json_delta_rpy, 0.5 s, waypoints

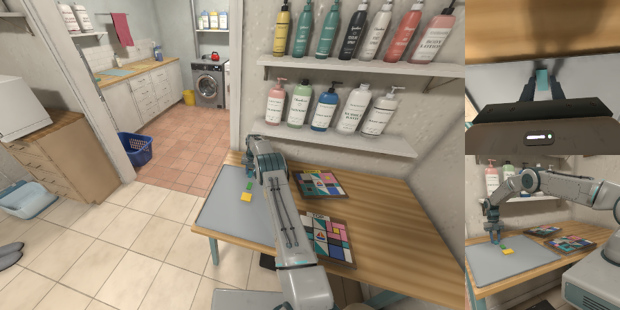R 758 85 22, 0 0 -100, -23 -97 0, 30. Base. Camera 10 154 748, 78 4 -62, 5 -100 0

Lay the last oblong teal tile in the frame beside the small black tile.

{"arm": {"position": {"x": -2.0, "y": -0.1, "z": 14.0}, "grip": 0.16}, "base": {"forward": 0.6, "left": 0.0, "turn_left": 0.0}}
